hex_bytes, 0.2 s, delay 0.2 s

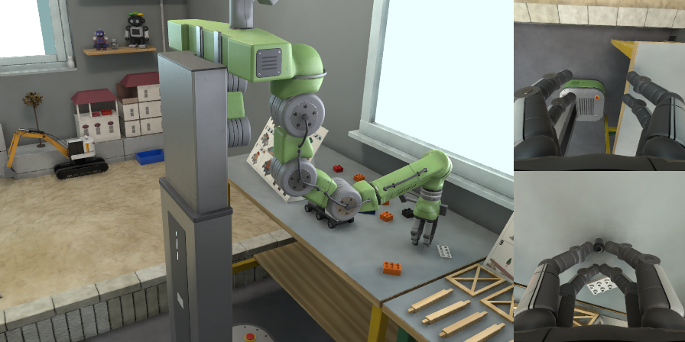R 526 771 1250, 0 100 0, 56 0 83, 13, tips 18 -15 147, 18 15 147, -18 7 147, -18 -6 147. L -229 738 1843, 0 100 0, 86 0 50, 72, tips 18 44 147, 18 -44 146, -18 -43 147, -18 43 147. Base. Camera 798, 1 40 92, 100 -2 0

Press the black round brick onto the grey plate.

A4E8577217F38128F3FFF80081B7EE8007D87EB8007E27F080081C7E48008008008008008006E3800800800800800800800800800800800800800800800
